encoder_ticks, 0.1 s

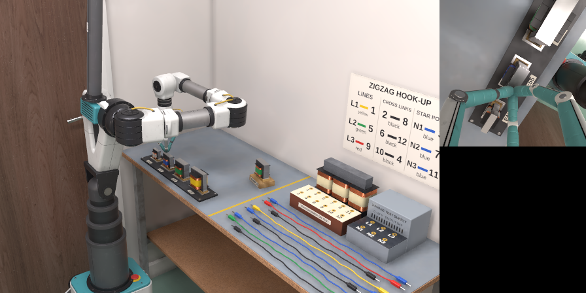R joints 95 15 -84 116 -89 95 99, 337 71 894, 0 1 -100, -100 -3 0, 0, tips 0 -4 200, 4 4 200, -6 4 199. Torso joints 269. Base. Camera -623 -1727 1837, 51 75 -42, 82 -57 0
3129,2217,1089,3365,1035,3131,3179,0,0,-4,200,4,4,200,-6,4,199,269,0,0,2048

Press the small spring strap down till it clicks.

3121,2231,1081,3375,1026,3129,3173,0,0,2,198,-3,-1,198,0,0,197,269,0,0,2048
